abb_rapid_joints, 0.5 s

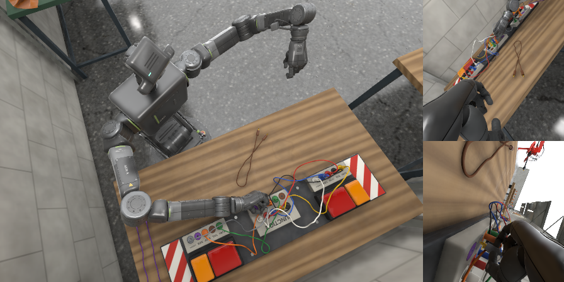R joints 114 26 -123 80 118 1 -86, 720 -42 902, 90 9 -42, -12 99 -6, 0, tips 19 40 105, 18 61 107, 6 45 63, -11 43 56, -22 42 51. L joints 85 82 -38 87 110 -98 -33, 419 473 1042, 0 0 -100, -70 71 0, 15, tips 17 -25 106, 17 -68 108, 6 -43 75, -10 -40 66, -21 -39 60. Torso joints 181. Base. Camera 552 -159 1781, -23 21 -95, 76 65 -4
T_ROB_R: MoveAbsJ [113.8,26.0,-122.8,79.6,117.9,0.9,-86.2], vmax, fine, tool0;
T_ROB_R: g_MoveTo 0.0;
T_ROB_R: Set_thumb [19.3,39.7,105.2];
T_ROB_R: Set_index [18.0,61.2,107.1];
T_ROB_R: Set_middle [6.5,44.9,62.6];
T_ROB_R: Set_ring [-10.5,43.1,56.1];
T_ROB_R: Set_little [-22.1,41.7,51.2];
T_ROB_L: MoveAbsJ [85.0,82.4,-37.5,87.2,110.1,-98.4,-33.0], vmax, fine, tool0;
T_ROB_L: g_MoveTo 15.5;
T_ROB_L: Set_thumb [17.2,-25.5,106.4];
T_ROB_L: Set_index [17.4,-68.4,107.7];
T_ROB_L: Set_middle [6.3,-43.5,74.6];
T_ROB_L: Set_ring [-10.0,-40.1,66.1];
T_ROB_L: Set_little [-21.5,-38.9,60.0];
Set_torso [181.5];
Set_base [0.0,0.0,0.0];

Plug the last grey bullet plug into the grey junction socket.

T_ROB_R: MoveAbsJ [113.5,25.8,-123.4,79.7,117.7,1.7,-86.1], vmax, fine, tool0;
T_ROB_R: Set_thumb [22.9,64.1,86.1];
T_ROB_R: Set_index [23.6,35.9,89.3];
T_ROB_R: Set_middle [6.5,44.4,63.2];
T_ROB_R: Set_ring [-10.7,43.5,55.9];
T_ROB_R: Set_little [-21.4,40.8,52.0];
T_ROB_L: Set_thumb [17.2,-26.3,106.0];
T_ROB_L: Set_index [17.3,-68.5,107.7];
T_ROB_L: Set_middle [6.3,-43.9,74.6];
T_ROB_L: Set_ring [-10.1,-40.1,66.5];
T_ROB_L: Set_little [-21.0,-38.3,59.6];
